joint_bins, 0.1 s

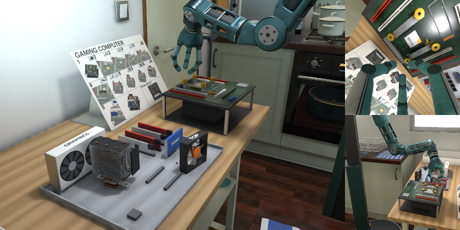R joints 38 21 87 -35 -76 -118, 436 -354 184, 16 -13 -98, 14 98 -11, 30, tips 0 -24 152, 20 12 153, -20 12 152. Torso joints 824. Base. Camera 487 759 488, 0 -91 -41, -100 0 0

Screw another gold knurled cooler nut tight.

130 131 123 143 133 99 53 128 128 128 128 128 128 128 128 128 128 128 128 128
